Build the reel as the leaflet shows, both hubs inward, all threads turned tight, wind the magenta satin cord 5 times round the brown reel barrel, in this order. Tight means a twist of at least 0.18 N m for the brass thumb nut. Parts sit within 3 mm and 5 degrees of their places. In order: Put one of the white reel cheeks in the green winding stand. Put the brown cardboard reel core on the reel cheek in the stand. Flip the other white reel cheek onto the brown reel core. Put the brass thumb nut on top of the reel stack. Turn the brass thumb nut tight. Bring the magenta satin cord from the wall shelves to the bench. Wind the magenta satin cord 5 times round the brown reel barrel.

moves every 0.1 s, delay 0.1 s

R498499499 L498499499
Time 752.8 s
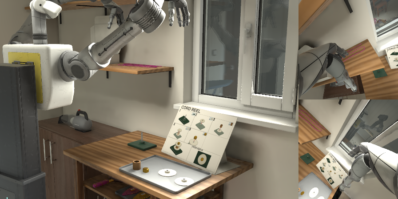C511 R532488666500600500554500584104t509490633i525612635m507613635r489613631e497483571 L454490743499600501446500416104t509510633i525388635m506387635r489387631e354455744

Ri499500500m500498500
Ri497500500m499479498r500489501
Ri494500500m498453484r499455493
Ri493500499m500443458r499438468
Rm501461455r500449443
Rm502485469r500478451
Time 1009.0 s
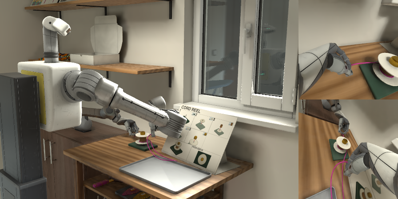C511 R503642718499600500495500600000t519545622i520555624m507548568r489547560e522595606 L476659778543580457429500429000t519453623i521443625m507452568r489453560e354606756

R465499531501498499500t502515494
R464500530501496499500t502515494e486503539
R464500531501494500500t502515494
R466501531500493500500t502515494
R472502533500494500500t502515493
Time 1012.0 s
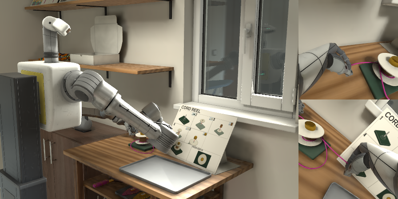C511 R520650704500600501564499576000t519545622i520555624m507548568r489547560e516608594 L476659778543580457429500429000t519453623i521443625m507452568r489453560e354607756

R528501453499501500500t502514494e506488455
R526501456t502514494e505487459
R521500465500501500500t502514494e503488468
R515499476t502514494
R507499488t502514494
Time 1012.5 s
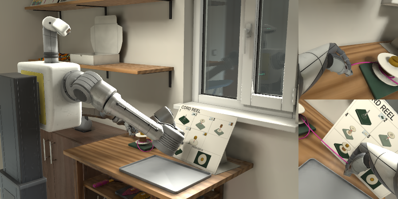C511 R534650683500600500566500575000t519545622i520555624m507548568r489547560e518602573 L476659777543580457429500429000t519453623i521443625m507452568r489453560e354606756

Rt502514494
Rt502514494
R499499499t502514494
Rt502514494
Rt502514494
R500500499t502514494
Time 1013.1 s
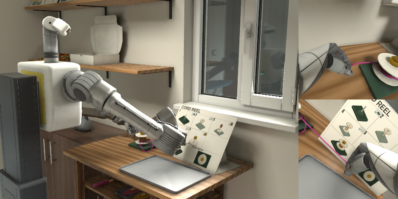C511 R535650681500600500566500575000t519545622i520555624m507548568r489547560e518601572 L476659777543580457429500429000t519453623i521443625m507452568r489453560e354607756

R501500498t502514494
Rt502514494
Rt502514494
R499499499t502514494
Rt502514494
R501499497t502514494
R504499491t502514494
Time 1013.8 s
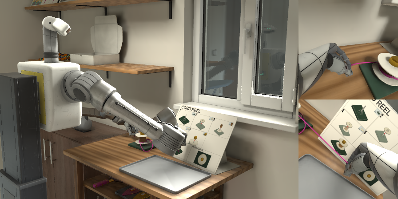C511 R536650681500600500566500575000t519545622i520555624m507548568r489547560e518601572 L476659777543580457429500429000t519453623i521443625m507452568r489453560e354607756

R507498485t502514494
R508498483t502514494
R508498483t502514494
R507499485t502514494
R505498489t502514494
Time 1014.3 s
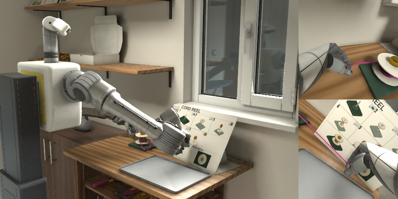C511 R540650673500600500566500575000t519545622i520555624m507548568r489547560e518599565 L476659777543580457429500429000t519453623i521443625m507452568r489453560e354607756

R502499494t502514494
Rt502514494
Rt502514494
Rt502514494
R501499496t502514494
R504500489t502514494
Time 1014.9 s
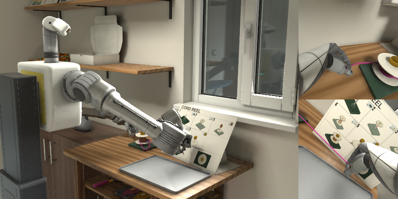C511 R541650671500600500566500575000t519545622i520555624m507548568r489547560e517597562 L476659777543580457429500429000t519453623i521443625m507452568r489453560e354607756

R509500480t502514494
R514500471t502514494
R518501464t502514494
R519502460t502514494e496478470
R519502461t502514494
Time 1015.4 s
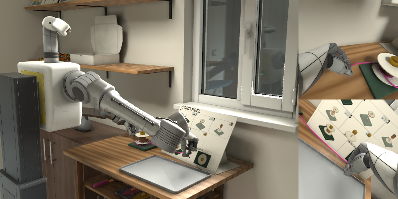C511 R549651655500600500566500575000t519545622i520555624m507548568r489547560e516589549 L476659777543580457429500429000t519453623i521443625m507452568r489453560e354607756

R518502463t502514494
R516501468t502514494 Lt501492496
R511500477t501514494 Lt501492496
R506500486t501514494 Lt501492497
R502500494t501514494 Lt501493498i500508496
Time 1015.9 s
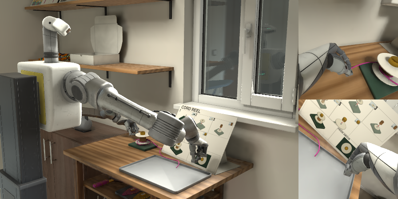C511 R557652641500600500566500575000t519545622i520555624m507548568r489547560e514581540 L476659777543580457429500429000t519454622i521443624m507452568r489453560e354607756

Rt501511495i502489493r500499500 Lt501494498m500500501
Rt501511495m500500501r500499501 Lt501495498i500507497m500500502r500501501
Rt502510496i501490494m500501500r499500500 Lt500496498i500505497m500501503r500501503
Rt501505498i499495496m500501497r499501498 Lt500499499i500503498m500501505r500502504
Rt500501499i499498498m500500499r500500499 Lm499501505r500502505
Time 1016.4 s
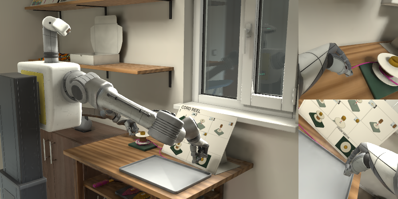C511 R557652641500600500566500575000t519545622i520556624m507549567r488547560e513581539 L476659777543580457429500429000t519455623i520443625m507453571r489455563e354607756

R498499501m500499503r500499502 Lt501497499m499500504
Rm500499505r501498504
Rm500499504r500499504 Lm500499500
Ri501498498m500499503 Lm500500499r500500499
Rr500500502
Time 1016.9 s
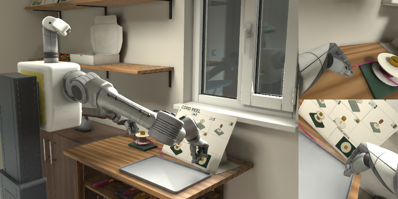C511 R557652641500600500566500575000t519544622i520557624m507548571r489545564e513581539 L476659777543580457429500429000t519455623i520443624m507452574r489456566e354607756

L499498499t501498499
Rm500500501 L498490501t498507505i498493505m500500501r500500501
L496481502t494531513i497467513m500501503r500500504
L496473500t491550510i497452510m500502504r500501505
L496470496501500501500t492545503i499457501m500501504r500501504
Ri500498499 L498473488505501505500i500477496m500499504r500500502
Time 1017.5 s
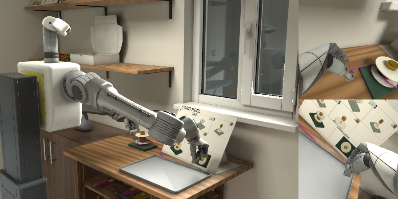C511 R557652641500600500566500575000t519545622i521557623m507547573r489545565e513581539 L475652778543580457429500429037t513485636i516409637m507454577r489456569e352603759

Rt500501499 L499477480509501510500t499510498e506475514
L501478473511500512500m500499501
L502479469513500513500
Rt500502500 L504480466513501514500i500501500
L506482463513501514500
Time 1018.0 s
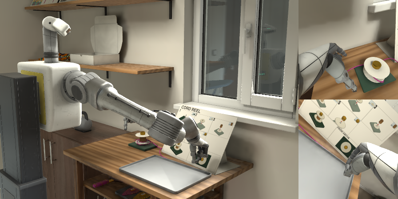C511 R557652641500600500566500575000t519544621i520557623m507547573r489545565e513581539 L475640767529591471429500429075t509511633i516387634m507453580r489456571e355590766

L511485460511502512500t500499500
L516487456509505510500e543496497
L520491453506507508500
L524495452504507507500i500500501
L526497452503507506500
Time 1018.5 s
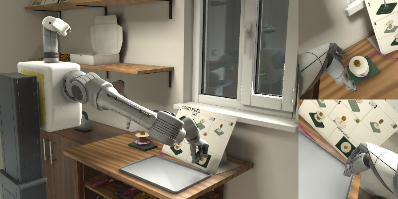C511 R557652641500600500566500575000t519544622i520557623m507547573r489545565e513581539 L482634746510599488425499433073t509510633i516388634m507453580r489456571e374586766

L526497452503508506500
L525498453503507505500e548501479
L525499453503507505500e547502476
L524504455503507505500e545502473
L523511457503507505500
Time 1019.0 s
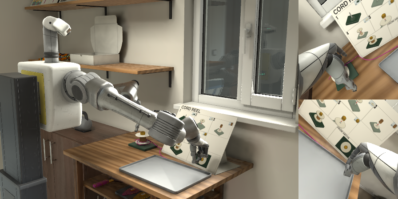C511 R557652641500600500566500575000t519544622i520557623m507547573r489545565e513581539 L498633718497600493417494445073t509510633i516388634m507453580r489456571e406585754

L516525470501505503500
L507536484
R498498501 L501534495500500499500
L499524499
L498512500
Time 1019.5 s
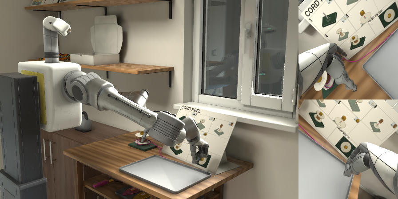C511 R557652641500600500566500575000t519544622i520557623m507547573r489545565e513581539 L504648707492600496414491449073t509510633i516388634m507453580r489456571e412591745

hold
L499499500
hold
hold
hold
L498499501e499504498
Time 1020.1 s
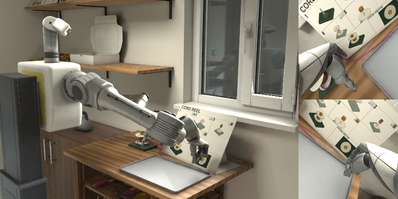C511 R557652641500600500566500575000t519544622i520557623m507547573r489545565e513581539 L504650707493600496414491449073t509510633i516388634m507453580r489456571e412592745

hold
hold
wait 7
L499500500
Rt500500499i500499500m500500501r500499501 L500509498
Rt499494500i499505500m500500503r500499503 L502518496
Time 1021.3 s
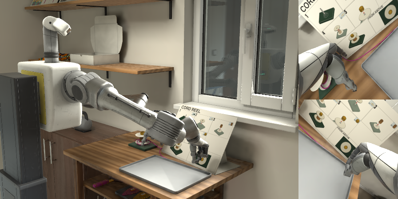C511 R557652641500600500566500575000t519544622i520557623m507547573r489545565e513581539 L504650707493600496414491449073t509510633i516388634m507453580r489456571e412593745

Rt498489500i499511500m500500506r500499505 L503522496
Rt498489501i498511500m500500506r500499505 L502520497
Rt499494501 L500516498
Ri499502500 L499511498
L497508499
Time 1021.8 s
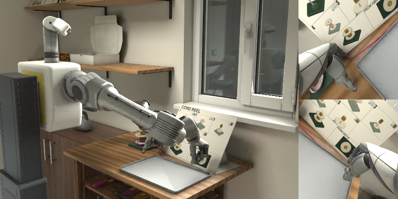C511 R557652641500600500566500575009t517533622i518569624m507547580r489543571e513581539 L506661706492600496414491449073t509510633i516388634m507453580r489456571e413597741

L493506499
Rt500501500 L484503496e491508502
L477500493
L473500492
L472500492
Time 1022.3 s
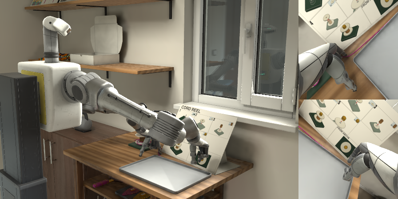C511 R557652641500600500566500575008t517533622i518569624m507547581r489543571e513581539 L499663703493600496414492449074t509510633i516387634m507453580r489456571e407600743

L473499492
L473500493i500502501
L473500494i500502501e486506505
L472500496e485506505
L471500498i500503501e484504507
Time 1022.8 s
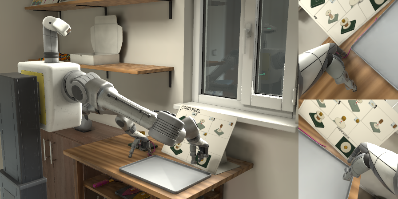C511 R557652641500600500566500575008t517534622i518569624m507547581r489543571e513581539 L486663700494600496414492449074t509510633i516387634m507453580r489456571e400602747

L469500500500499501500e482503508
L467500503500498501500e479502509
L466500506500498501500e477501511
L467500510500498501500e475499512
L467500513500498501500e473498512
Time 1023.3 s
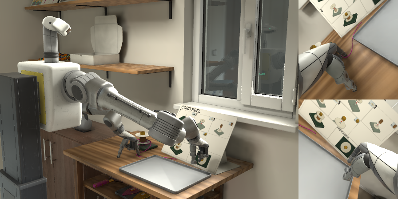C511 R557652641500600500566500575008t517534622i518569624m507547581r489543571e513581539 L470663700494600496415493447073t509510633i516388634m507453580r489456571e389604751

L469500516499498501500i500501500
L470500518499498501500
L472500521500497501500
L474500523
L476500525500498501500
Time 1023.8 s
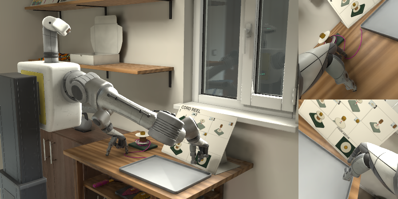C511 R557652641500600500566500575008t517534622i518569624m507547581r489543571e513581539 L454663709494600495418492444073t509510633i517389634m507453580r489456571e373601758

L478500526500498501500i499500500
L479500527500497500500e470488509
R497498501 L480500528i500501500e470488508
R490497506 L480500529499498500500i500502500
R481495514501499501500 L482500529499498501500i500502500
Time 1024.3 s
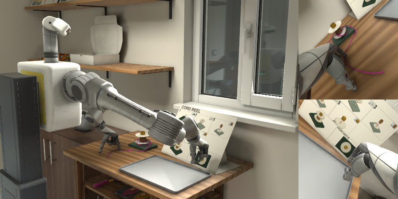C511 R557652641500600500566500575008t517534622i518569624m507547581r489543571e513581539 L442663723494600495420492441073t509510633i516388634m507453580r489456571e357594764

R470494523502498503500 L483500530500498501500i500503501
R462493529502497503500 L484499530500498500500i500504501
R458492532503497503500 L487496524500498500500i500506502
R456491533503497504500e504516519 L491491517t501495501i500509502
R456491533503497504500 L498484506t501492501i499507501
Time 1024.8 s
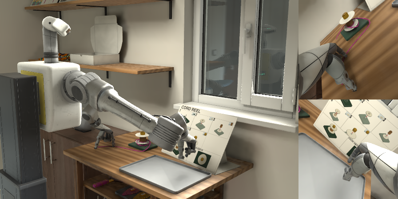C511 R540649654496600504563500578008t517534622i518569624m507547581r489543571e514588544 L434663738494600495422492438071t509510633i517393635m507453580r489456571e344585767

R456491532503497504500 L505480497500499500500t502489501i500507500
R456492532503497504500 L515481493501498499500t502490500i500507498
R457492533503497504500 L524484491502498498500t502490499i500507496
R458492532503497504500 L529487490502498498500t502490495i500508493
R461493529502498503500 L530488490502498498500t503490492i500508491
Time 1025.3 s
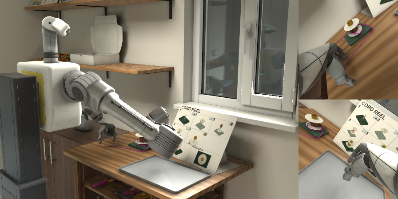C511 R514644673487599509558500581008t517534622i518569624m507547581r489543571e514602561 L441653737496600496424494436046t512493633i516408633m507453580r489456571e352583768

R470494522502498502500 L529488489502498498500t502490490i500509492
R479495515502498502500e501507518 L528488490502497498500t502491493i500509495
R489497507 L524489491502498498500t502491496i501510498
L519491492502499498500t501493499i501510500
R499499499 L510495496t501495500i501510500
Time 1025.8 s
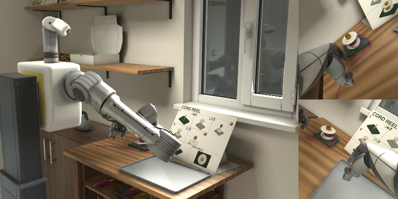C511 R502642683484598511556500583008t517534622i518569624m507547581r489543571e514607569 L456648732499600499426499433022t515477622i517424624m507453580r489456571e367586767

L503498498t501496500i501505500
L499499499t501496500i501505500
Lt501494500
hold
Lt501495500
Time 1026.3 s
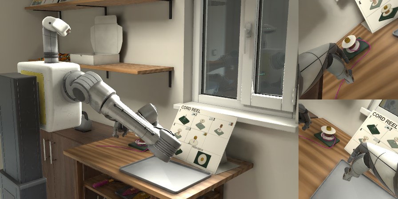C511 R502642682484598511556500583008t517534622i518569624m507547581r489543571e514607569 L458647732500600500426500432012t516471622i519433624m507453580r489456571e368586767

L500500499t500499500i500502499
R500500499 Lt500497499i500505498m500500498r500500499
Lt500500501i500501500m500499500r501500500
Lt500498500i499499500m500500501r500500501
R499499500 Li500498501r500500501
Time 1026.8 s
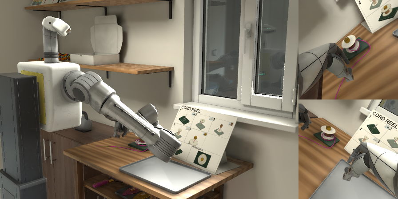C511 R502642682484598511556500583008t517534622i518569624m507547581r489543571e514607569 L458647732500600500426500432006t517466622i518434624m507453580r489456572e369586767

Lt500499500i500499500
R494499502500499500500 L499499502500499499500
R486499507500497499500 L498498506499499499500
R475499514499494498500 L497497512498499499500
R464500520499491498500 L497497518498499498500
R457500524499489498500 L496496523498498497500
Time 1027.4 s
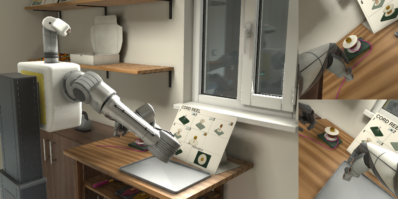C511 R497642685484598510552500585008t517534622i518569624m507547581r489543571e513609574 L458647734501600499427500432005t517465622i519434624m507453580r489456572e366585767

R454500525499488497500 L496496526497498496500
R453500526498487497500e496508545 L496495529496498496500
R455501528498487498500e495505546 L496494531496497496500
R456502530499488498500t500501500i500499500e492505547 L495494532497497496500
R458503531499488497500t501504499i501498499m500500499e490504548 L496495532497498496500
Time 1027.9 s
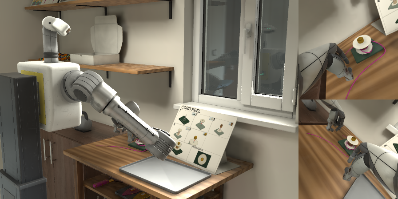C511 R471643701488599503530500595008t517534622i518569624m507547581r489543571e509615601 L456644751508599493430500428005t517465622i519434624m507453580r489456572e353579770

R460503533500489497500t500501500i500501500e487503548 L496495531496498496500
R462504536500492498500t500502500i500499500e483504548 L496494530496497495500
R465505538501494498500t501506498i500495498m500500498r500501498e480503547 L496494530497497495500
R467506539501495497500t500499500i500499500m499500501r500501500e478500544 L496494530497497496500
R469507540501495497500r500500501e477498543 L496495529497498496500
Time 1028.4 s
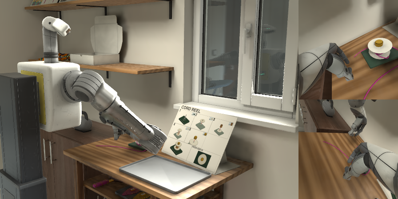C511 R452646718493600501515500599003t518538622i519567623m507547579r489544571e502617622 L455642766515598487433501426005t517465622i519434624m507453580r489456572e345575770

R471508541501495497500e476496541 L496495528497498496500
R474508541501496497500e476495539 L497495525497498496500
R475506539502496498500e475493536 L498495521498498497500
R479505532502496498500 L498497515498498498500
R485503522 L499497510
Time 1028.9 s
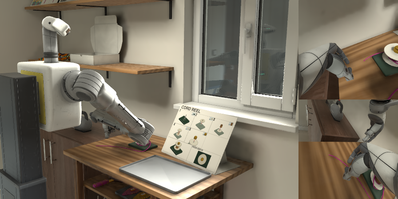C511 R435651743499600501505499600006t517535622i519568623m506547581r489544572e486613647 L453640782522596482436500423005t517465622i519434624m507453580r489456572e340571770

R492502512501499500500 L499497505500500499500
R498501504501499500500 L500498501500500499500
hold
hold
hold
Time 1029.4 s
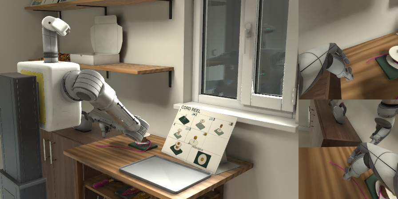C511 R432652748500600501503499600006t517535622i519568623m506547581r489544572e483613650 L453640785523595481437500422005t517465622i519434624m507453580r489456572e340571770

hold
hold
R500498498 L500498497
hold
hold
hold
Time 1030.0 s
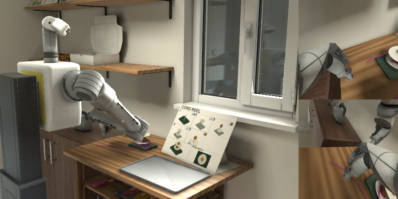C511 R432652748500600502503498600006t517535622i519568623m506547581r489544572e483613650 L453640784523595481437500422005t517465622i519434624m507453580r489456572e339571770

R498508501
R495518503500499500500
R492524504501498500500
R492525505
R495520503501499500500
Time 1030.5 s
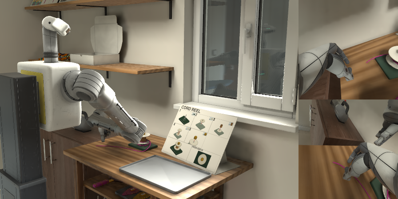C511 R429660750500600502501498600006t517535622i519568623m506547581r489544572e480615650 L453640784523595481437500422005t517465622i519434624m507453580r489456572e339571770

R497514501
R499509499
R500506499
R500503499
hold
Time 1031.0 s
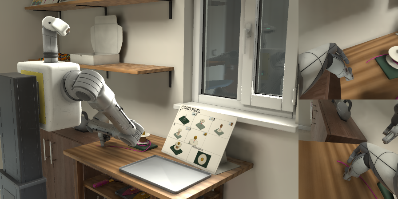C511 R428667751500600502500498600006t517535622i519568623m506547581r489544572e477617649 L453640784523595481437500422005t517465622i519434624m507453580r489456572e340571770

R500499498
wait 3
Rt501503500i500498500
Rt501505500i500497500
Ri500497500
Rt501505500i500496500
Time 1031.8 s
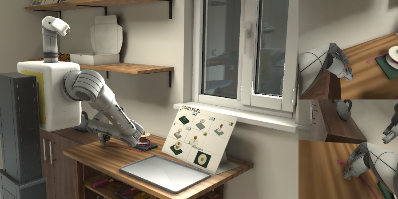C511 R428667751500600502500498600002t518538622i519566624m506547580r489544572e477618649 L453640784523595481437500422005t517465622i519434624m507453580r489456572e340571770

Rt501504500
Rt501504500i501496500
Rt501504500i501496500
Ri500496500
Ri500496500
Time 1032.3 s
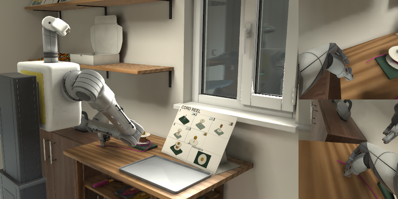C511 R428667751500600502500498600000t519545622i520561624m506547580r489544572e477618649 L453640784523595481437500422005t517465622i519434624m507453580r489456572e340571770

Ri500496500
Rt500501500i500500499
Rt501505499i501497498m500500498r500500498
Rt501506498i501495497m501500496r500500497
Rr500500497
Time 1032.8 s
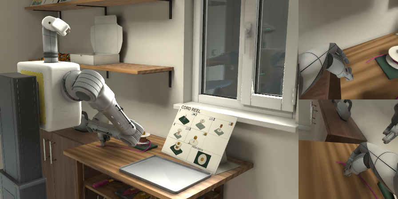C511 R428667751500600502500498600000t519547622i520559624m506547579r489544570e477618649 L453640784523595481437500422005t517465622i519434624m507453580r489456572e340571770

Rt500504498m500500497r500500497
R500498499t501507497i501493497m500500497r500500497
R500495499t501507497i501492497m500500497r500500497
R500494497500499500500t501507497m500500497r500500497
R500495495500497500500t501508496i501492496m500500497r500501497
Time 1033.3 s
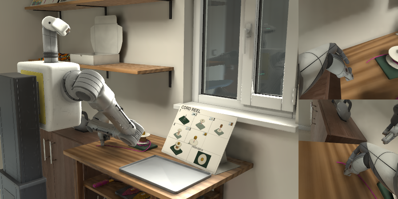C511 R428666750500600502500498600000t519546623i520558624m507547573r489544565e477617649 L453640784523595481437500422005t517465622i519434624m507453580r489456572e340571770

R501496490500494500500t501509496i501492496m500500497r500501497
R503496483499490500500t501509496m500500497r500501497
R504497477499486500500t501509496m500501497r500501498
R504498473499483500500t501509496
R506498470499482500500t501509496m500501498r500502499
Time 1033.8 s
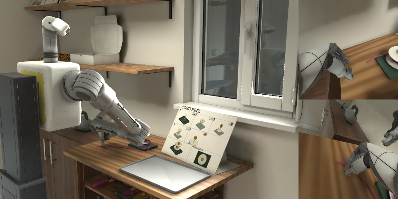C511 R430665743500600502483499598000t519546623i519558624m507548569r489545561e484616645 L453640784523595481437500422005t517465622i519434624m507453580r489456572e340571770

R508497469499481500500t501509496
R509498469499481500500t501509496 L500499495501501500500
R511498469499481500500t501509496e533476488 L500499487502503501500
R513498469499481501500t501509496 L501499477502505502500
R515498468499481501500t501509496 L502499469503508503500
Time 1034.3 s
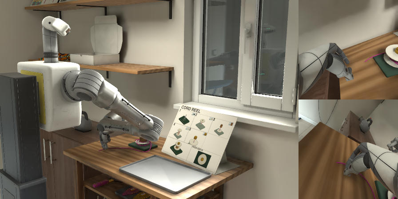C511 R436664725501600501447499585000t519546623i519558624m507548567r489547560e504605635 L453640780521596482434501425005t517465622i519434624m507453580r489456572e340571770

R517499467499481501500t501509496 L502499462505510503500
R519500468499481501500t501509496 L502499457505511503500
R520499469499482500500t501509496 L502500455505511504500
R520499470499482500500t501509496 L502500454505512504500
R522499470499483501500t501509496 L501500454505512504500
